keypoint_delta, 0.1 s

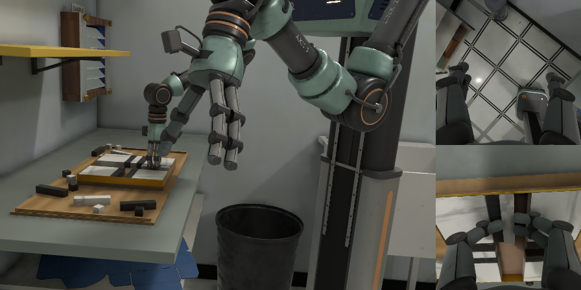R -177 367 1238, 0 100 0, -5 0 -100, 14, tips 0 -16 130, 12 15 131, -12 15 131. L -27 121 491, -22 92 -32, -55 16 82, 126, tips 0 75 145, 12 -74 147, -12 -74 147. Base. Camera 410, 1 22 97, 100 -6 0

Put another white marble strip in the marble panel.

R501501500498500487500500515t500501499i500499500m500499500 L500500500 B500500500
